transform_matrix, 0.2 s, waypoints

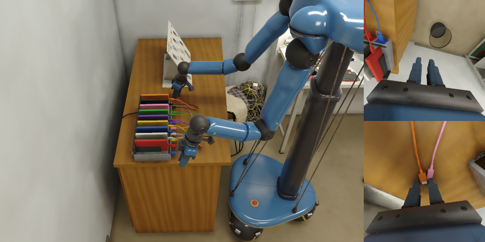R 632 -213 772, 25 -10 -96, 37 93 0, 23. L 480 409 910, 29 8 -95, -27 96 0, 18. Base. Camera 322 1218 1915, 14 -72 -68, -98 -18 -1
right matrix: -0.894 0.374 0.246 0.632 0.360 0.928 -0.101 -0.213 -0.266 -0.002 -0.964 0.772; gripper: 0.023
left matrix: -0.920 -0.269 0.285 0.480 -0.256 0.963 0.083 0.409 -0.297 0.004 -0.955 0.910; gripper: 0.018
base: 0.000 0.000 0.000

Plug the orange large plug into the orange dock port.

right matrix: -0.895 0.374 0.245 0.632 0.360 0.928 -0.101 -0.213 -0.266 -0.002 -0.964 0.766; gripper: 0.000
left matrix: -0.920 -0.269 0.284 0.481 -0.256 0.963 0.084 0.408 -0.296 0.004 -0.955 0.909
